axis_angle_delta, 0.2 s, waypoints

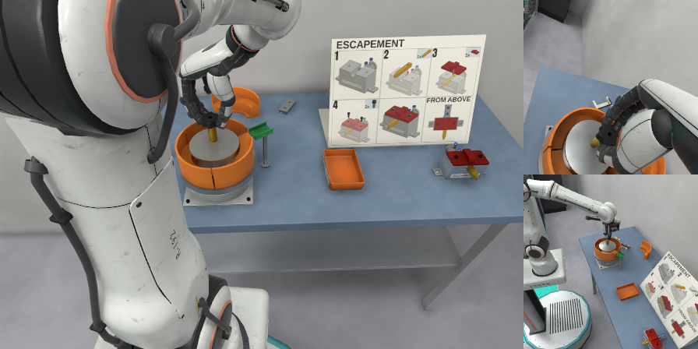R 510 40 1076, -1 1 -100, 41 91 1, 30, tips 22 41 176, 33 92 178, 9 91 177, -15 61 80, -31 59 72. Base. Camera -69 -130 1538, 67 7 -74, 8 -100 -1

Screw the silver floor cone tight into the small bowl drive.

position: 0.0 0.1 -0.8; rotation: 0.94 0.28 -0.19 0.2; gripper: 1.5; thumb: 0.4 3.5 -1.2; index: -0.3 -1.9 -0.6; middle: 0.0 -1.6 -0.7; ring: 0.0 0.0 0.0; little: 0.1 0.0 0.0
base: 0.0 0.0 0.0
